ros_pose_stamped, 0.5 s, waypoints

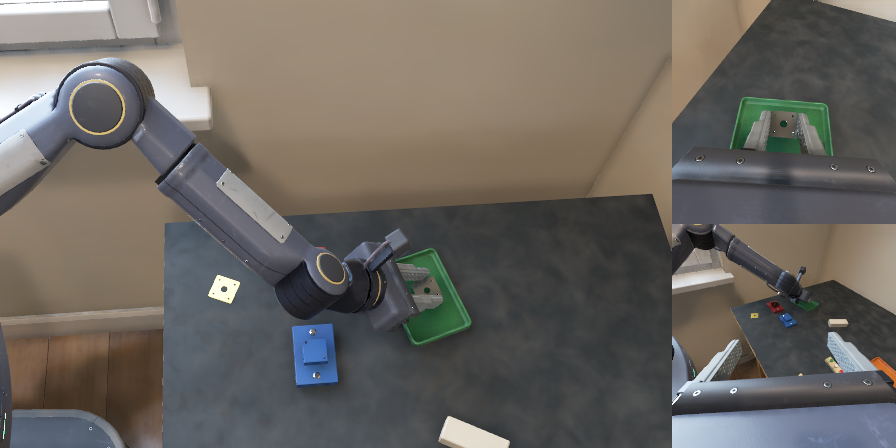R 388 -163 284, 44 80 -40, 89 -43 13, 110. L 738 232 35, 73 26 -63, 34 -94 0, 34. Camera 558 -239 1056, 5 49 -87, 100 -3 4
right_pose: {position: {x: 0.3875, y: -0.1625, z: 0.2841}, orientation: {x: -0.688, y: -0.475, z: -0.491, w: 0.245}}
right_gripper: {position: 0.1100}
left_pose: {position: {x: 0.7378, y: 0.2318, z: 0.0347}, orientation: {x: -0.890, y: -0.158, z: -0.422, w: 0.073}}
left_gripper: {position: 0.0337}

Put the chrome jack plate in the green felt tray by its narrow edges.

right_pose: {position: {x: 0.3872, y: -0.1621, z: 0.2840}, orientation: {x: -0.688, y: -0.475, z: -0.491, w: 0.245}}
left_pose: {position: {x: 0.7377, y: 0.2315, z: 0.0193}, orientation: {x: -0.890, y: -0.158, z: -0.422, w: 0.073}}
left_gripper: {position: 0.0240}
